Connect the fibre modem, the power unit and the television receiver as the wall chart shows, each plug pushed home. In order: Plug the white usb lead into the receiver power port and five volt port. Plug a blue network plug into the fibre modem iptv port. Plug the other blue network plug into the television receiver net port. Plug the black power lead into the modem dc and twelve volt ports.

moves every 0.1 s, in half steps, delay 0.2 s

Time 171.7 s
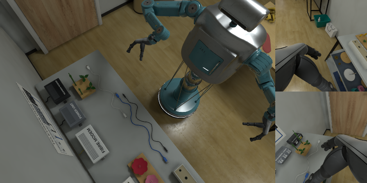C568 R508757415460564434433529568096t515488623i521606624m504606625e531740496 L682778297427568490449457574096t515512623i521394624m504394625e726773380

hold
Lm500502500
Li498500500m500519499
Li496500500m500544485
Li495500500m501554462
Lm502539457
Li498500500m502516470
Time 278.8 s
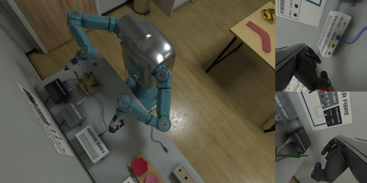C568 R409777403467587537422497438016t518525607i517569608m507543574e414741467 L487810304529586459578504563016t517475606i517431608m506456575e556790310

B469541500
B466546500
B463550500
B461553500
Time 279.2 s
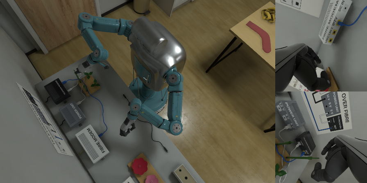C568 R426777398467587537422497438016t518525607i517569608m507543574e429741463 L505810299529586459578504563016t517475606i517431608m506456575e570790306

B460554500
B460553500
B461552500
B464549500
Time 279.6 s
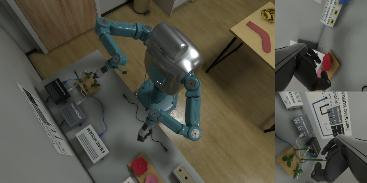C568 R454777390467587537422496438016t518525607i517569608m507543574e456741454 L533810290529586459578504563016t517475606i517431608m506456575e597790298

B467545500
L498500500 B471539500
B476533500
B481525500
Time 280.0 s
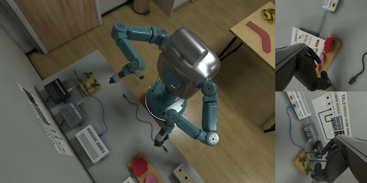C568 R480777382466587537422496438016t518525607i517569608m507543574e482741447 L558810283529587459578504563016t517475606i517431608m506456575e623790290

B487517500
B493509500
hold
hold
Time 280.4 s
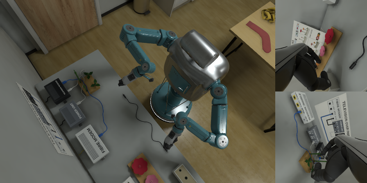C568 R492777379466586537422496438016t518525607i517569608m507543574e496741443 L570810280529587459578504563016t517475606i517431608m506456575e637790286

hold
hold
hold
R500534498e500500500 L498516498
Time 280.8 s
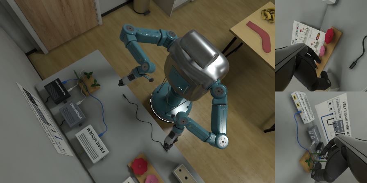C568 R491777379467587537422496438016t518525607i517569608m507543574e497741443 L570810280529586459578504563016t517475606i517431608m506456575e638790286

R500570498e502496498 L498532496
R500592498500502500500e505492492 L499548494500502500500
R500596498e501502488 L499554494
R498598498500502500500e495524484 L497560492500502500500e512512505
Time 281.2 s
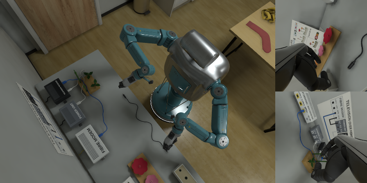C568 R491786379467586538421496438016t518525607i517569608m507543574e497741443 L570814279529586459578504563016t517475606i517431608m506456575e639791286

R498598498e490542479 L497560492500502500500e515518507
R500600498500502500500e490554477 L497562492
R500598498e492554479 L499562492
R500598498498502500500e494556479 L499560492500502500500
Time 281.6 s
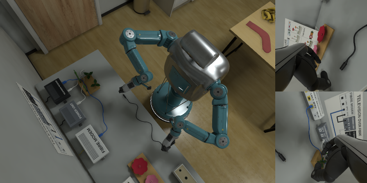C568 R491807378467586538420496439016t518525607i517569608m507543574e496745439 L569826278529586459579503562016t517475606i517431608m506456575e642794287

R498598496e496554480 L499558494
R498600496500502500500e500556476 L497550494500502500500
R500596498e499564484 L498542496
R502582500 L500534498
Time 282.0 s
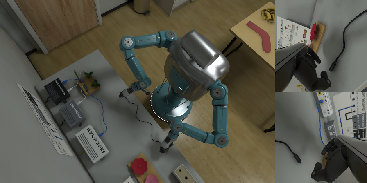C568 R491827377468586538420496441016t518525607i517569608m507543574e495756434 L569839276529586458579503561016t517475606i517431608m506456575e644798289

R500568500 L500528502
R500550498 L500522500
R500538500 L500520500
R500520500 L500512500
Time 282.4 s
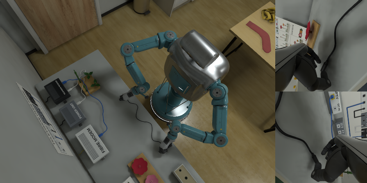C568 R491845377468586539419496441016t518525607i517569608m507543574e496769430 L569846276528586458579503561016t517475606i517431608m506456575e645801291

hold
hold
Rt501502501i500497500 Lt501498501i501503500
Rt501504501i500495500 Lt501496501i501505500
hold
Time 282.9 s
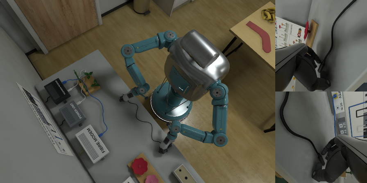C568 R491847377468586539419496441015t516526606i517568608m507543574e496771430 L569847276528586458579503561015t516475606i517432608m506456575e645802291

Ri501495500 Lt501496500i500505500
Rt502503500i501495500 Li500505500
Lt501497500i500505500
Rt501503500i500496500 Lt501497500i501505500
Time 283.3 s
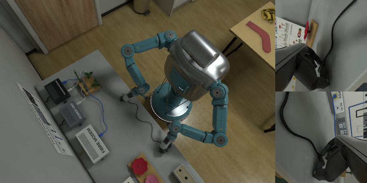C568 R491847377468586538419496441010t516529606i518563607m507543574e496771430 L569847276528586458579504561009t516471606i518437608m506456575e645802291

R500506502t501503501i500496501 Lt501497500i501505500
Rt501503501i500496501 Lt501497500i501505500
Rt501503501i500496501 Lt500497500i500505500
Rt501504500i500495500 Lt500497498i500503498m500500499
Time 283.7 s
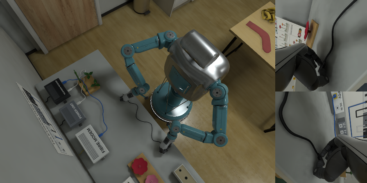C568 R491847377467586538419496441004t516532606i518559607m507543574e496771430 L569847275528586458579504561003t517467606i519442608m506456575e645802291

Rt501499500i500499500 Lt502488494i502511493m500500497
Rt502507496i502492496m500500499 Lt503480488i504518487
Rt503516490i503485490m500500497 Lt504478486i505520485m500500497
R502502502t504522486i505480485 L500502502t503477485i505522484m500500497
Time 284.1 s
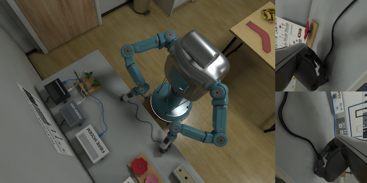C568 R491846377467586538419496441002t517534606i518557608m507543574e496771430 L569847275528586458579504561001t517466606i519443607m506456573e645802291

R502484502500496498500m500500497 L498486504502504500500m500500497
R500462502500490498500t503523486i504478485m500500497 L495466506502508500500m500500497
R496436500500478496500t503522486i505480486m500500497e489446535 L489442511502516500500t503478486i504521485m500500497
R496426498500466496500t502518488i504483489m500500497 L484430519502524498500t503482489i504518488m500500497
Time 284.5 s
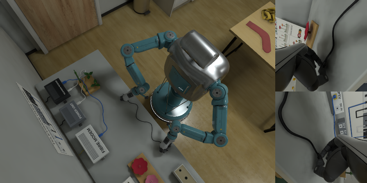C568 R491845377467587538420496439001t518534607i519557607m507544570e495770431 L568845276527587458580503559001t517466607i519444608m506456569e645801291

R494434497500462496500t501514491i503487492m500500497 L476426526504530498500t502486492i503514491m500500497
R492448497501462494500t501515491m500500497 L469432533504534500500t502489494i502511493m500500497
R488462497501462494500t500517489i503485490m500500497 L460446541506534501500m500500497
R486470495501460494500t501519487i504483488m500500497 L451458550506534501500m500499498
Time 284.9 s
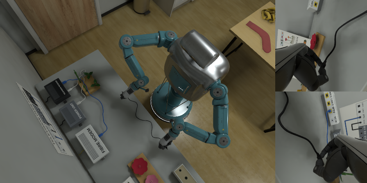C568 R490831376462588529437498423001t519534607i519556608m507544567e493760440 L564831280520588456590502544001t518466607i518444608m506456565e645796288

R486476495499460494500t501521485i504481486m500501498e499480556 L443474557506534499500
R484478495499462494500t502523483i505479484e501480552 L436484561504534498500e446502501
R486482495498462496500m500501499e504484549 L436490563504532500500e443502505
R486484495498462496500 L436488563506532501500e445502509
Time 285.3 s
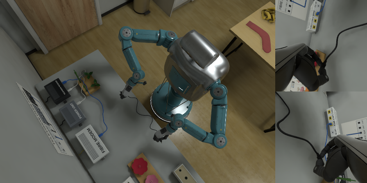C568 R487825375459589518461501408001t518534607i519556608m507544563e493755451 L553824291509589456598500521001t518466607i519444608m506455563e639795288

R484486495501460494500 L436490565506532501500e445504511
R482488494501460494500 L434490562506534501500
R482490494499462494500 L436492563504534500500
R484490495499462494500 L436490563504532500500
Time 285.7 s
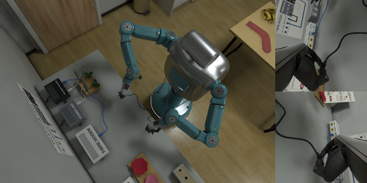C568 R484822373458591506488502401001t519535607i519556607m507545562e493751460 L539821304499591458600500498001t518466607i519444608m506455563e626795289

R484490495501460494500e503498514 L436490563506532501500
R484490495500460496500e501504512 L436490563506534501500
R482490494498462496500 L436490563506534501500
R481490492498462496500 L436488563504532500500t501489494
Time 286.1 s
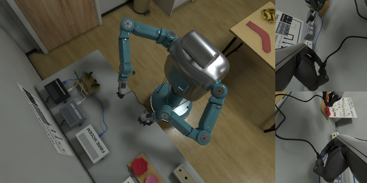C568 R481820372462592495516501401001t519535607i519556607m507545562e494749465 L525820317490592463597500474001t518466607i519444608m506455563e614795293

R483490492501460494500 L436488563504532500500t500488493i502512492
R485492493501460494500 L436490561506534501500t501489494i502511493
R485490493499460494500 L436490561506534501500t501488493i502512492
R485490493498460496500 L436490561506532501500t502486492i502514490
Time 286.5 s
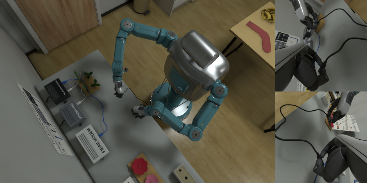C568 R478817370468594485542500409001t519535607i519556607m507545562e494752465 L512817330482593469588500452001t517466606i520444608m506455563e601793299

R485490493498462496500 L439490559506530501500t502483490i503517488
R484492495500466496500 L445492551504528502500t502481488i504518486
R490496495500478498500 L467494533502518502500t503479487i505520485
Lt503477485i505522483
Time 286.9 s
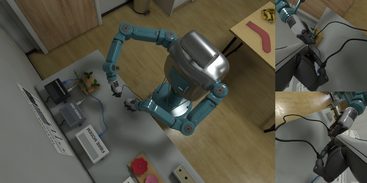C568 R474815368477594476565497424001t519535607i519556607m507545562e493759462 L498815343477595477575502433001t517466606i519444608m506455563e589790307

Rt500522484i505480486 Lt503478486i505521484
Rt499518487i504483489m500501499 Lt502482489i504518487m500499499
Rt498514490i503487492m500501498 Lt502486492i503514490m500499498
Rt498511492i502490494 Lt501489494i502511492
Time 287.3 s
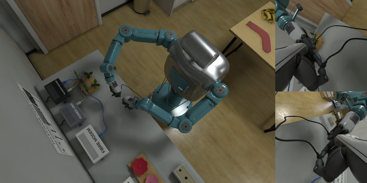C568 R474815368479595475570497429001t519535607i519556608m507545562e492761459 L496815346475594479571503429001t517466607i519444608m506455563e585789310

Rm500499500 Lm500501500
R498500502m500499501 L498500500
hold
Rt502509495i502488493m500500501
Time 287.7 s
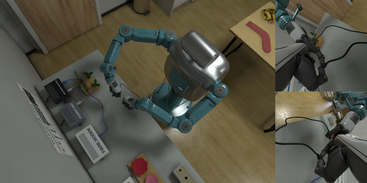C568 R474815368479595475570497429001t515535606i518557608m507545561e492761459 L496815346475594479571503430000t516464605i526446607m506455561e586789310

Lt504491496i494509494m500500501
hold
hold
Lt505491496
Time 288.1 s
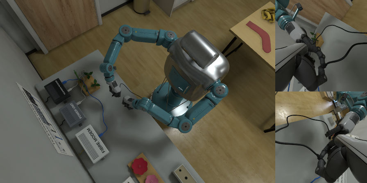C568 R474815368479595475570497428001t514535605i518557609m507545562e492761459 L495815346475594479571503430000t515464605i526446607m506455562e585789310

hold
Li495510493
hold
hold
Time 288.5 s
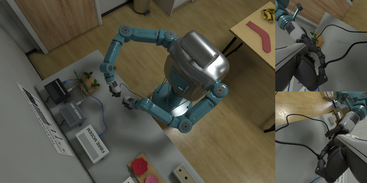C568 R474815368479595475570497428001t514535605i519557609m507545562e492761459 L495815346475594479571503430000t516464605i526446608m506455562e585789310

Lt504490494i501510493
hold
hold
hold
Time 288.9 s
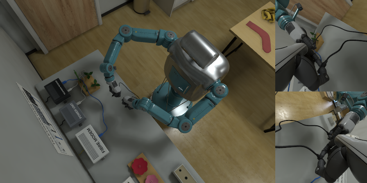C568 R474815368479595475570497428001t514535605i519557609m507545562e492761459 L495815346475594479571503430001t520465606i519445608m506455562e585789310

hold
hold
hold
Rt504509496i503488492 Lt500490495
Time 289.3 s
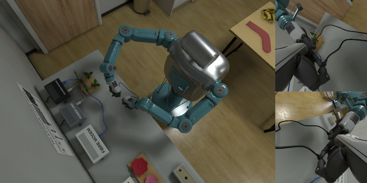C568 R474815368479595475570497428001t514535605i519557609m507545562e492761459 L495815346475594479571503430001t521465606i519445607m506455562e585789310

hold
hold
hold
hold
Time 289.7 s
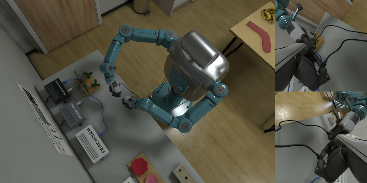C568 R474815368479595475570497428002t516535606i518557608m507545562e492761459 L495815346475594479571503430000t521465606i519445607m506455562e585789310

hold
hold
hold
Lt499490495
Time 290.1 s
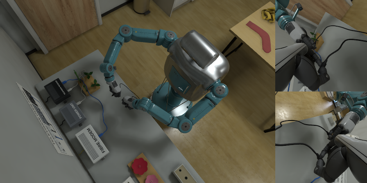C568 R474815368479595475570497428002t517534606i519556608m507545562e492761459 L495815346475594479571503430000t521465606i519445607m506455562e585789310

hold
hold
hold
B501500500
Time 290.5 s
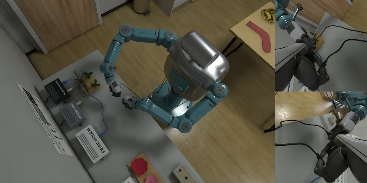C568 R474815368479595475570497428002t517534606i519556608m507545562e492761459 L495815346475594479571503430000t520465606i519445607m506455562e585789310

B508502498
B520505494
B533508490
B544511487
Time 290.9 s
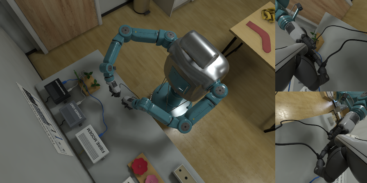C568 R472815367478594475570497428002t517534606i519556608m507545562e491761459 L494814345474594479571503429001t520465606i519445607m506455562e584789310

B553513485
B558514483
R498500498 B560515482
B559515483
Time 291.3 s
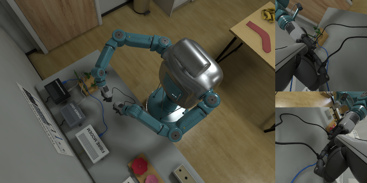C568 R457815357478594476567497425002t517534606i519556608m507545562e481761449 L478815334474594480568503426001t520466606i519445607m506455562e569789297

B555514484
B547512486
B537509489
B526506492
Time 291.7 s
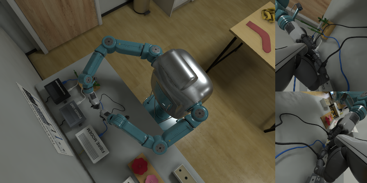C568 R437815345477595477563497422002t517534606i519556608m507545562e466761436 L457815321473594482564503423001t520466606i519444607m506455562e545789279

Lt498490495i502511494 B513503496
hold
hold
hold
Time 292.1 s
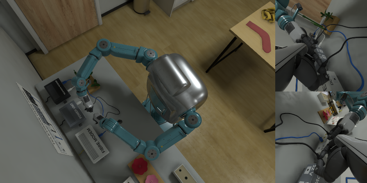C568 R429815341476595478561497421002t517534606i519556608m507545562e459761430 L448815317473595482562503422001t518465606i521445608m506455563e534789271

hold
hold
Lt503491496i499510493
hold
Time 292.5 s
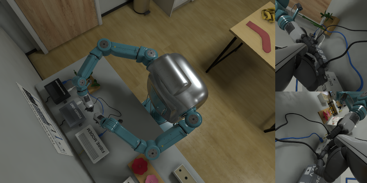C568 R430815342476595478561497421002t517534606i519556608m507545562e459761430 L449815317472594482562503422000t516465605i522445608m506455562e534789272

hold
hold
hold
R500520498498500502500 L496520498504496500500
